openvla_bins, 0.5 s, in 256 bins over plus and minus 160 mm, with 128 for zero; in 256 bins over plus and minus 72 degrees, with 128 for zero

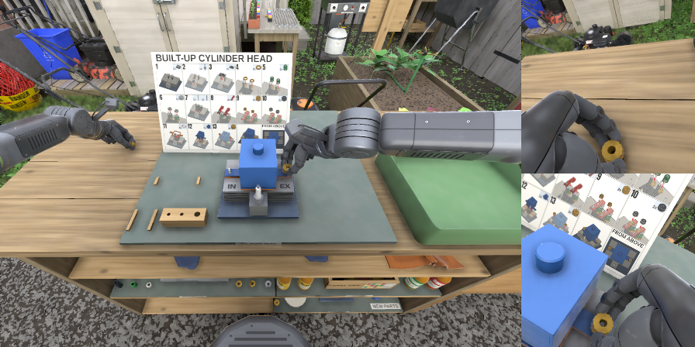R 73 -18 556, -32 65 69, -11 -75 66, 18, tips 15 28 124, 24 61 126, 7 62 125, -10 43 56, -22 42 51. L -458 -104 749, 30 51 81, 50 63 -59, 19, tips 15 -28 125, 25 -61 126, 6 -63 125, -10 -40 59, -21 -40 53. Base. Head 0 45. Camera 496, 0 -68 -73

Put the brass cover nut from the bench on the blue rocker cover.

128 128 128 128 128 128 10 128 128 128 128 128 128 128 128 128 128 128 128 128 128 128 129 116 114 128 128 128 10 128 128 128 128 128 128 128 128 128 128 127 127 127 127 126 128 128 128 128 128
